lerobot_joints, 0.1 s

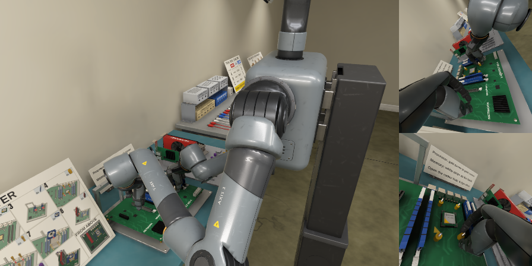R joints 7 17 -61 102 -24 -95 98, 424 -51 34, 3 1 -100, 81 -59 2, 3, tips 16 32 124, 25 60 125, 6 45 64, -14 42 57. L joints -4 43 -19 127 56 -69 -27, 432 172 117, 0 0 -100, -46 89 0, 0, tips 17 -36 124, 24 -56 125, 6 -44 75, -13 -40 67. Torso joints 781. Base. Camera -32 741 702, 37 -83 -43, -91 -41 0
{"right_j1.pos": 6.6, "right_j2.pos": 17.2, "right_j3.pos": -60.5, "right_j4.pos": 102.2, "right_j5.pos": -23.9, "right_j6.pos": -94.7, "right_j7.pos": 97.9, "right_grip.pos": 3, "right_thumb_x.pos": 15.9, "right_thumb_y.pos": 32.4, "right_thumb_z.pos": 123.6, "right_index_x.pos": 24.6, "right_index_y.pos": 59.8, "right_index_z.pos": 125.1, "right_middle_x.pos": 5.6, "right_middle_y.pos": 44.5, "right_middle_z.pos": 63.7, "right_ring_x.pos": -13.5, "right_ring_y.pos": 42.4, "right_ring_z.pos": 57.0, "left_j1.pos": -3.8, "left_j2.pos": 43.0, "left_j3.pos": -18.8, "left_j4.pos": 127.0, "left_j5.pos": 56.3, "left_j6.pos": -69.3, "left_j7.pos": -27.4, "left_grip.pos": 0, "left_thumb_x.pos": 17.0, "left_thumb_y.pos": -36.1, "left_thumb_z.pos": 124.0, "left_index_x.pos": 24.3, "left_index_y.pos": -56.3, "left_index_z.pos": 125.1, "left_middle_x.pos": 5.6, "left_middle_y.pos": -43.9, "left_middle_z.pos": 75.4, "left_ring_x.pos": -13.1, "left_ring_y.pos": -40.2, "left_ring_z.pos": 67.0, "t1.pos": 781.0, "forward.pos": 0.0, "left.pos": 0.0, "turn_left.pos": 0.0}

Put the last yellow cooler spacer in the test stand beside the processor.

{"right_j1.pos": 6.6, "right_j2.pos": 17.3, "right_j3.pos": -60.5, "right_j4.pos": 102.2, "right_j5.pos": -23.9, "right_j6.pos": -94.6, "right_j7.pos": 97.9, "right_grip.pos": 7, "right_thumb_x.pos": 15.9, "right_thumb_y.pos": 29.9, "right_thumb_z.pos": 123.6, "right_index_x.pos": 24.6, "right_index_y.pos": 62.1, "right_index_z.pos": 125.1, "right_middle_x.pos": 5.6, "right_middle_y.pos": 44.6, "right_middle_z.pos": 63.7, "right_ring_x.pos": -13.4, "right_ring_y.pos": 42.4, "right_ring_z.pos": 56.9, "left_j1.pos": -3.7, "left_j2.pos": 43.0, "left_j3.pos": -18.8, "left_j4.pos": 127.0, "left_j5.pos": 56.3, "left_j6.pos": -69.4, "left_j7.pos": -27.3, "left_grip.pos": 0, "left_thumb_x.pos": 17.0, "left_thumb_y.pos": -36.1, "left_thumb_z.pos": 124.0, "left_index_x.pos": 24.4, "left_index_y.pos": -56.1, "left_index_z.pos": 125.1, "left_middle_x.pos": 5.6, "left_middle_y.pos": -43.9, "left_middle_z.pos": 75.7, "left_ring_x.pos": -13.1, "left_ring_y.pos": -40.0, "left_ring_z.pos": 67.4, "t1.pos": 780.9, "forward.pos": 0.0, "left.pos": 0.0, "turn_left.pos": 0.0}
